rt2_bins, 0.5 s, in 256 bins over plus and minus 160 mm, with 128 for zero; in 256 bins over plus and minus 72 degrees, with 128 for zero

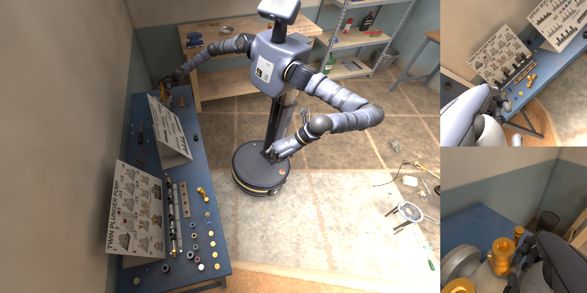R 528 -602 894, 44 0 -90, -6 -100 -3, 6, tips 17 32 107, 18 62 108, 6 43 74, -10 40 66, -21 39 59. L 419 459 1154, 0 0 -100, -88 48 0, 23, tips 17 -21 106, 16 -73 108, 6 -44 74, -10 -40 66, -21 -39 60. Base. Camera 874 774 1860, -32 -55 -77, -84 54 -4

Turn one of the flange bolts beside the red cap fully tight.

0 128 128 126 128 128 144 239 128 128 128 128 128 128 128 128 128 128 128 128 128 128 128 128 128 128 128 128 128 194 128 128 128 128 128 128 128 128 128 128 128 128 128 128 128 128 128 128
